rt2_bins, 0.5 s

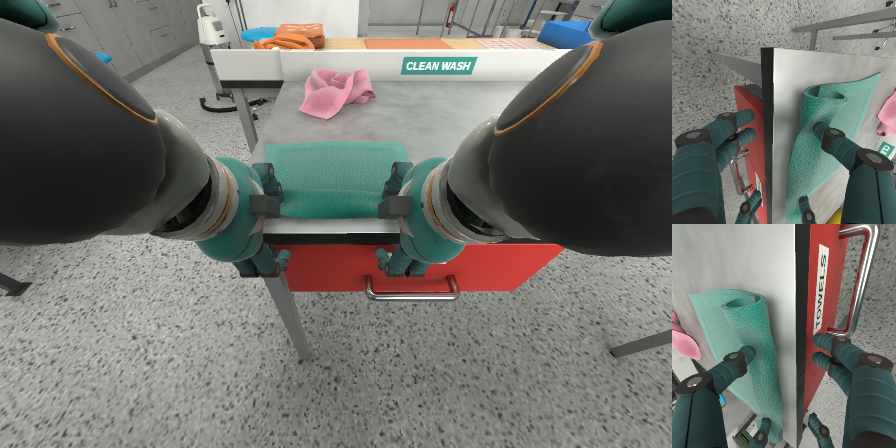R 397 -73 804, 58 10 -81, -81 0 -59, 64, tips 0 -41 146, 12 40 147, -12 40 147. L 397 81 802, 57 -11 -82, 82 0 57, 64, tips 0 41 145, 12 -40 147, -12 -40 147. Base. Head 0 48. Camera 187 0 1036, 67 0 -74, 0 -100 0

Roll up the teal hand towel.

0 121 128 128 128 119 128 146 128 132 128 128 124 128 128 124 128 121 129 127 128 118 128 146 128 125 128 128 132 128 128 132 128 128 128 128 128 128
